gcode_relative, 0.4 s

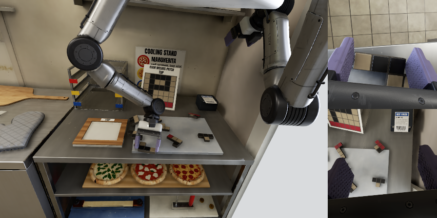R 365 36 471, 39 63 -67, 87 -49 5, 94. L -22 126 48, -49 -38 -78, -61 79 0, 75. Base. Camera -369 -271 516, 64 60 -47, 72 -69 9

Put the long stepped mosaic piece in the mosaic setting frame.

T2 G91 G1 X-9.4 Y55.1 Z37.2 A-0.1 B0.0 C-8.4 S64.0
